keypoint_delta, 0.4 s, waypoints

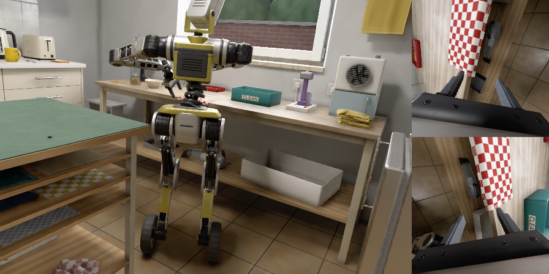R -20 294 1920, 32 80 51, 43 -61 67, 70. L -165 295 2013, 32 79 51, -42 61 -67, 71. Base. Camera 1121, 2 28 96, 100 -8 0

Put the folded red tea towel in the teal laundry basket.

R483576475558438589522384532 L480576477558437588522383531
